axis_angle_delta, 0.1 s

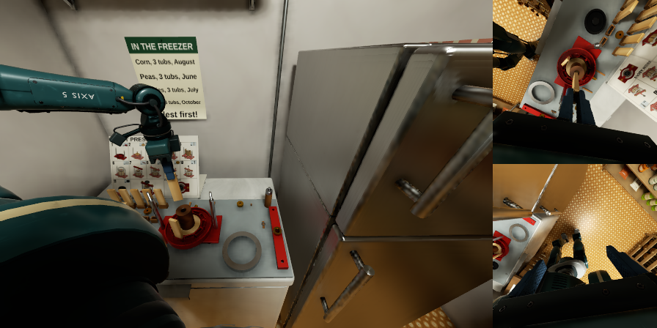R 283 -177 516, 0 0 -100, -9 -100 0, 110. L 298 451 294, 0 0 -100, 62 78 0, 8. Base. Head 34 34. Camera 103 49 586, 69 47 -55, 56 -83 0

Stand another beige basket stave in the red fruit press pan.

right position: 0.0 0.0 0.0
left position: -1.7 -3.3 -3.3; rotation: -0.14 -0.09 0.99 3.0; gripper: 0.0
base: 0.0 0.0 0.0
head: -0.1 0.0
